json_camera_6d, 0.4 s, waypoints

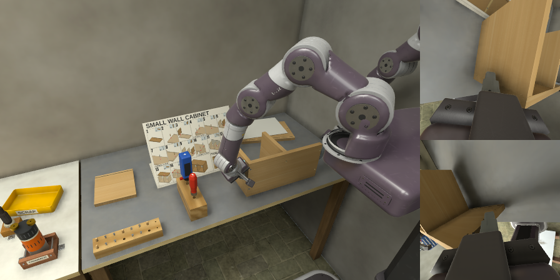R 497 70 1199, -52 74 43, 84 34 42, 0. L 133 147 1089, 36 33 87, 76 -64 -7, 0. Base. Camera 1659, -2 -82 -57
{"right": {"position": [0.497, 0.070, 1.199], "rotation": [-0.162, -0.581, 0.797, 0.841, 0.342, 0.420], "gripper": 0.000}, "left": {"position": [0.133, 0.147, 1.089], "rotation": [-0.539, -0.693, 0.479, 0.762, -0.643, -0.073], "gripper": 0.000}, "base": [0.000, 0.000, 0.000]}

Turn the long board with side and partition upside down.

{"right": {"position": [0.493, 0.041, 1.172], "rotation": [-0.158, -0.577, 0.801, 0.828, 0.364, 0.426], "gripper": 0.000}, "left": {"position": [0.143, 0.118, 1.064], "rotation": [-0.542, -0.685, 0.487, 0.747, -0.658, -0.094], "gripper": 0.000}, "base": [0.000, 0.000, 0.000]}
